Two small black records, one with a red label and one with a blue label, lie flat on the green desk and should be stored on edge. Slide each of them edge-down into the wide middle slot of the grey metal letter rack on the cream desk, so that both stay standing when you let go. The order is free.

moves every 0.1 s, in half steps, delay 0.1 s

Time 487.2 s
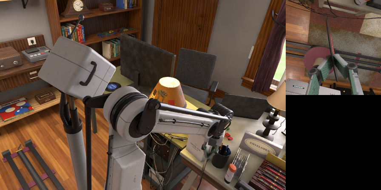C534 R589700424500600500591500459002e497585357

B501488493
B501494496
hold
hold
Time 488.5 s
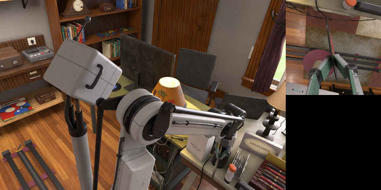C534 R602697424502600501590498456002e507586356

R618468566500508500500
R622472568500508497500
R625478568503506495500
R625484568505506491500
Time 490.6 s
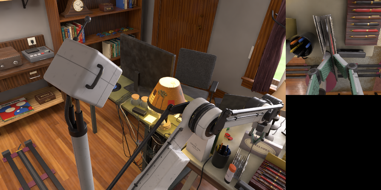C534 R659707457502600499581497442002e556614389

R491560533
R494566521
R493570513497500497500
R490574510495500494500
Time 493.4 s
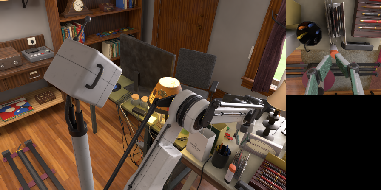C534 R639708454507600496584492446010e543604386

R391478413502488506500
R389484415501488507500
R389484415502488506500
R389484415502488506500
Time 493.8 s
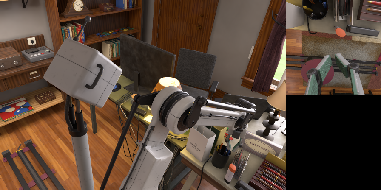C534 R621704440504600498588495452010e528594373

R389484415502488506500
R393484417501488504500
R404486423501490504500
R421490438501492504500
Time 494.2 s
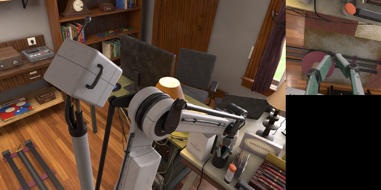C534 R604701426502600500591498458010e513587360

R442494454499494506500
R466498474
R484498487
hold
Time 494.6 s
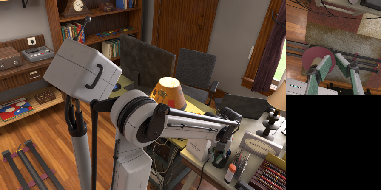C534 R594700419500600500592500461010e502586353

R499500498500500500500
hold
hold
B500502501
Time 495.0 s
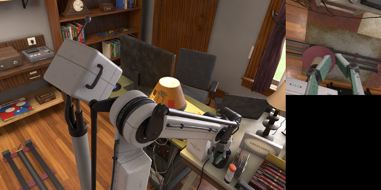C534 R594700419500600500592500462010e502585352

B499507505
B498514511
B497521518
B496528524
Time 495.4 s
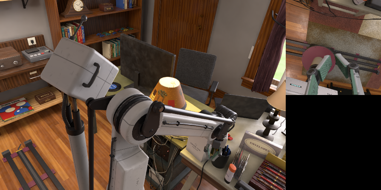C534 R589700424500600500593500464010e500585355

B496535529
B496542533
B496548538
B497553542
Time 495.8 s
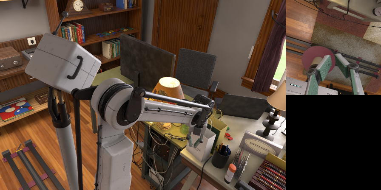C534 R570700445500600500596500472010e488585366

B499558546
B501562549
B503565551
B506568553
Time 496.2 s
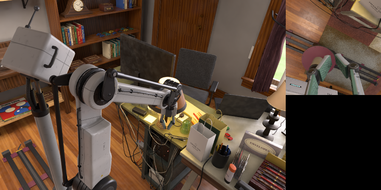C534 R538700477500600500599500487010e469585386

B509569554
B512569554
B515568554
B517567554
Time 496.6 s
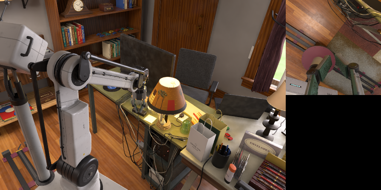C534 R499700511501600500600500503010e445585409

B519564552
B521560550
B522555547
B522550543
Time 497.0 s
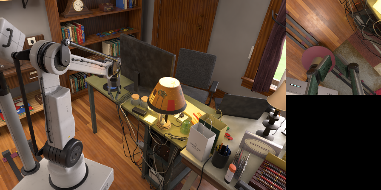C534 R460700540501600500598499519010e422585432

B522544539
B520538535
B518533531
B516526525
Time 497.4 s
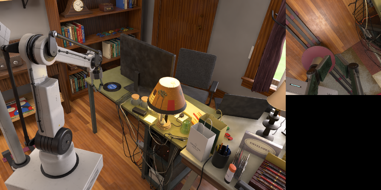C534 R430700560501600500595499530010e404585448

B512520519
B509514514
B506508508
hold
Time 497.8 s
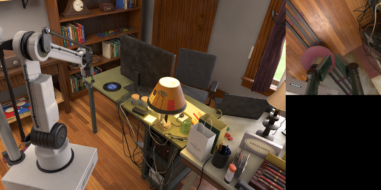C534 R417700568501600500594499535010e396585456

hold
hold
hold
hold
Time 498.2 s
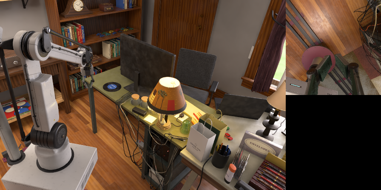C534 R417700568500600500594500535010e395585457

hold
R505508518502498498490
R509520541502496496500
R515534575505492492500
R519546600507490488500
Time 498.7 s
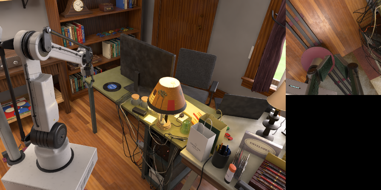C534 R417702571501600501593499536002e395586459

R521554618509488487500
R525558628509488487500
R524560632509486487500
R524560632509486487500
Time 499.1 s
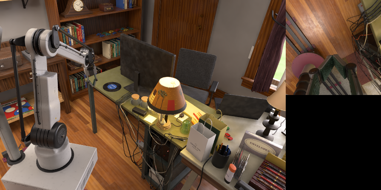C534 R421710588507600505591491541000e398589477

R524560632511486485500
R526560632511486485500
R526562632511486485500
R526562632511488485500
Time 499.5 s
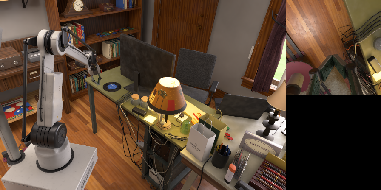C534 R425720610515598511586482548000e400597497

R524562632511486485500
R524562632509486485500
R524562632509486485500
R524562632511486485500
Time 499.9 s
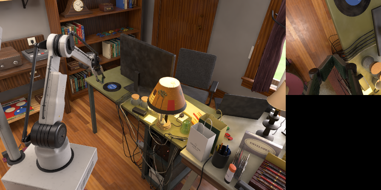C534 R429730632522596517580472553000e402608515

R524560632511486487500
R526560632511486487500
R526560632511488485500
R526562632511486485500
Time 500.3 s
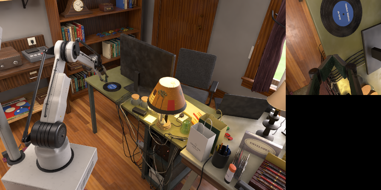C534 R433740654528593524573464557000e403623531

R524562632511486485500
R525564628511486485500
R524570606509490489500
R524576582509492493500
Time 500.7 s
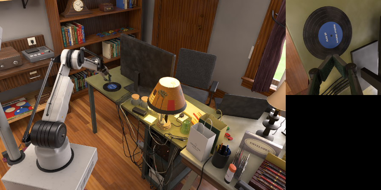C534 R438750675533589531566455560000e404641544

R522570552
R518558531
R511538515502500498500
hold
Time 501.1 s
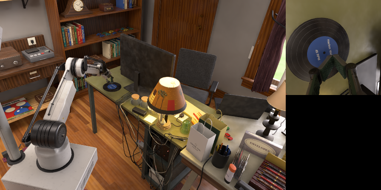C534 R441762686535587535562451561000e405657551

hold
hold
hold
R502512502
R504524506
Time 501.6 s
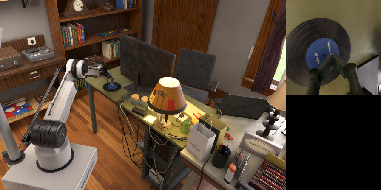C534 R442765687536586535562450560000e405659552

R504532506
R504530506
R502526502
R500522500
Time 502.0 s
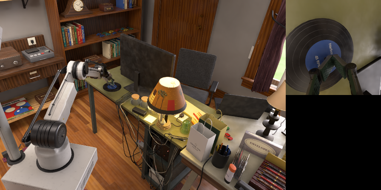C534 R442769688536586535562450560000e406663553

R500516500
hold
hold
R485504485
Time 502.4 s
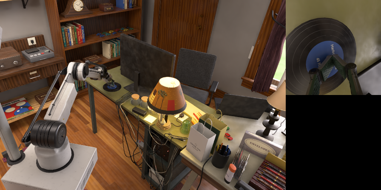C534 R443771688536586535562450560000e406665554

R468504470
R447504450
R436504437
R438504439
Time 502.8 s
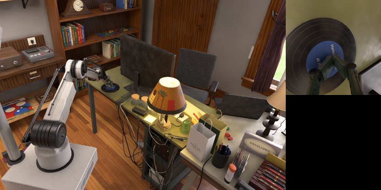C534 R438771683536586536562449560000e404660552

R447504450
R468504470
hold
R492504493
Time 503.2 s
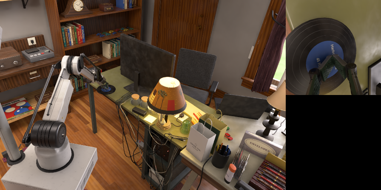C534 R430771675536586536562449560000e400652550

hold
hold
hold
R494484498
R490468493500500498510
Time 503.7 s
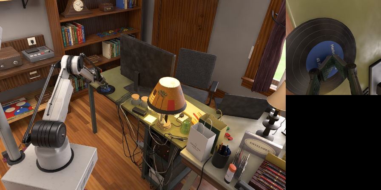C534 R430771675536586535562449560000e400651549

R479456480509500491509
R468460468519500481517
R459472459526500472500
R451482454530500468516
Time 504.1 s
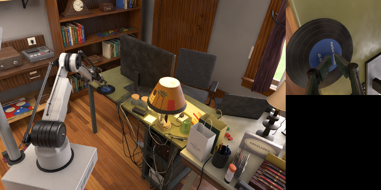C534 R427766673540583539560445558009e397645547

R449492452533500466500
R447494450535500466511
R449494450535500464500
R449496450535500464509
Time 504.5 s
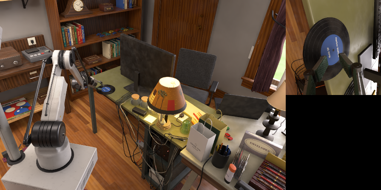C534 R419764665553566552548425546032e389641544

R455502455533500464500
R461510461533500466500
R470520472533500466500
R477530480535500466500
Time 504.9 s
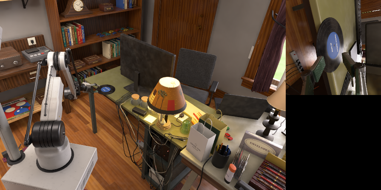C534 R412764657564543563531410531041e380645546

R485538487535500464500
R489542489535500466500
R496538496530500468500
R504534504526500474500
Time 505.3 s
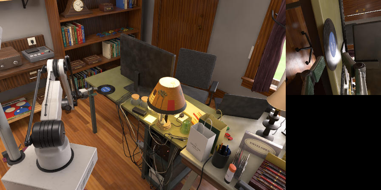C534 R409769654570517569512402512041e375662552

R520522522517500481500
R536514535
R543506541
R539502537
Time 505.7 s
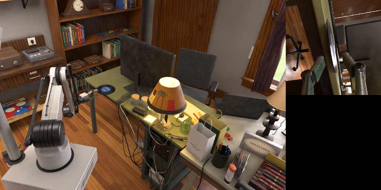C534 R411774657571501570500400500041e375676556

R524500524
R513500513
hold
hold
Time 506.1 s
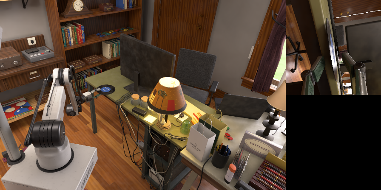C534 R416774662571500570500400500041e379678556

R500500500
hold
R500500500500500500460
hold
hold
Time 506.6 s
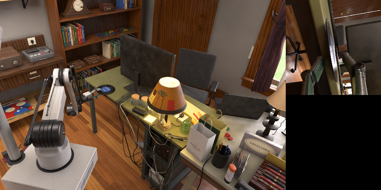C534 R416774662571500570500400500039e379678557

hold
hold
hold
hold
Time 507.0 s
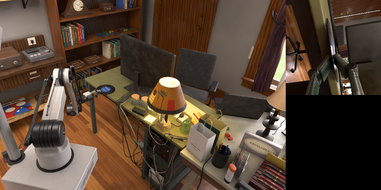C534 R416774662571500570500400500002e379678557

hold
R496490496
R493470491
R489448481500502502500
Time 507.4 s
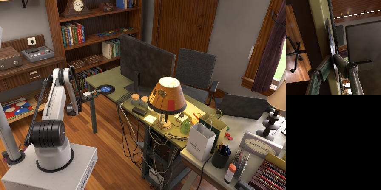C534 R416774662571500570500400500002e379678556

R490428469498504504500
R494412451493506510500
R499398434491510517500
R504394418486512525500
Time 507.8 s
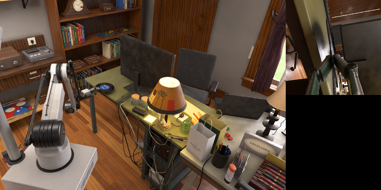C534 R415764657572503569502400502002e378665553

R507396408482514533500
R509406404479514537500
R509418404477514540500
R507430406475512542500
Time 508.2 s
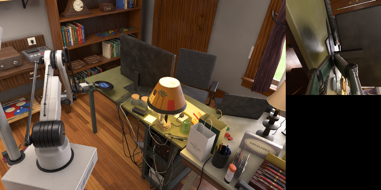C534 R415747643575521563519402510002e378638541

R505438408475512542500
R503444408475510542500
R501448410475510544500
R501450408475510544500
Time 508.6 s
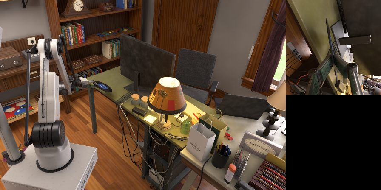C534 R416736628570547553543412521002e382615523

R501450408475510544500
R499450408475510542500
R499448406475510542500
R501446404475510542500
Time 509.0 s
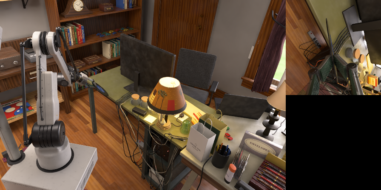C534 R416727613558570541564429530002e388600503

R501444402475510544500
R503442400475510544500
R503438398475510542500
R503438398475512542500
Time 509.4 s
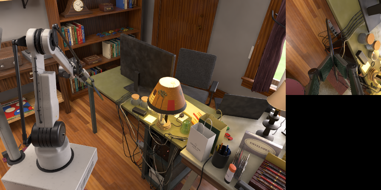C534 R416718597540588527581452534002e392591483

R503438398475512542500
R503440404475512542500
R503442410475510540500
R502452424479508535500
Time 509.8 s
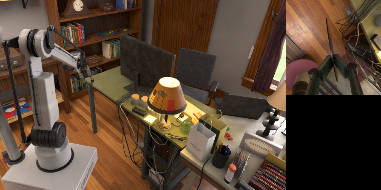C534 R416708581519597512592478533002e395587465

R500464442484506529500
R499476462489504519500
R499486480
hold
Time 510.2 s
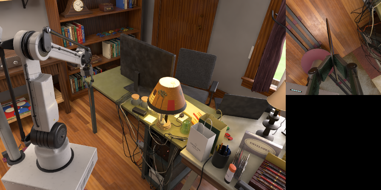C534 R416701570502600502595498531002e395585457

hold
hold
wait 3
R500502500
hold
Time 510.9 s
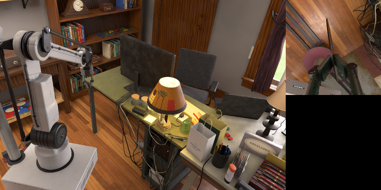C534 R416700569500600500595500531002e395585457

hold
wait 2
B498497497
B494491491
B490485485
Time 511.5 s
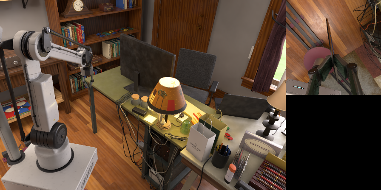C534 R417701569500600500595500530002e395585457

B486479479
R502500498 B482473474
B479467468
B477462463
